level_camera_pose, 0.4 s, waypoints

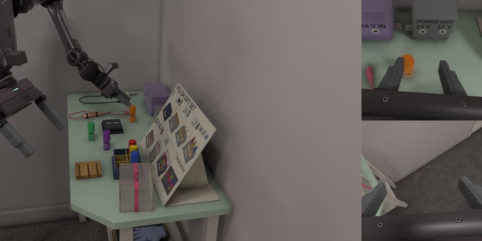R -256 372 695, 66 73 -16, -24 0 -97, 110. L -193 630 1540, 75 66 12, 17 -1 -99, 52. Base. Camera 741, 2 42 91, 100 -6 0
R436593424566573484476500403110 L452657635575566512517499401052 B500500500

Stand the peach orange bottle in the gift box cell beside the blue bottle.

L450658642575565512517500401052 B500501501
